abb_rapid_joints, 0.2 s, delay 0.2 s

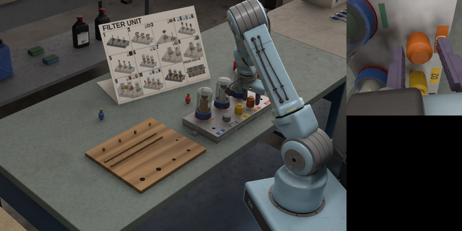R joints 62 38 -40 115 23 35 12, 22 -481 910, -15 -12 -98, -62 79 0, 39. Torso joints 511. Base. Camera 802 1040 1918, -26 -80 -55, -96 29 4
MoveAbsJ [61.7,38.2,-40.2,114.6,22.9,35.3,12.0], vmax, fine, tool0;
g_MoveTo 38.7;
Set_torso [511.4];
Set_base [0.0,0.0,0.0];

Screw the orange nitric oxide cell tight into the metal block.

MoveAbsJ [80.5,30.5,-17.1,119.6,17.3,24.6,-26.0], vmax, fine, tool0;
Set_base [-0.2,-0.1,0.0];
